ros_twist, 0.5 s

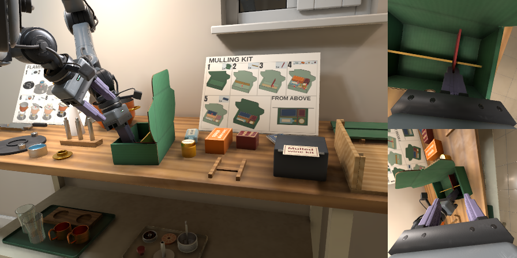R 131 4 189, 55 40 -74, -47 -58 -66, 56. L 194 115 35, 32 -17 -93, -45 -89 0, 3. Base. Camera 137 -738 336, 28 91 -30, 95 -31 -6

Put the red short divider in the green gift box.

right_twist: {linear: {x: 0.088, y: -0.102, z: 0.047}, angular: {x: -0.19, y: -0.25, z: 0.56}}
right_gripper: {position: 0.065}
left_twist: {linear: {x: 0.000, y: 0.000, z: 0.000}, angular: {x: 0.00, y: 0.00, z: 0.00}}
left_gripper: {position: 0.018}
cmd_vel: {linear: {x: 0.000, y: 0.000}, angular: {z: 0.000}}
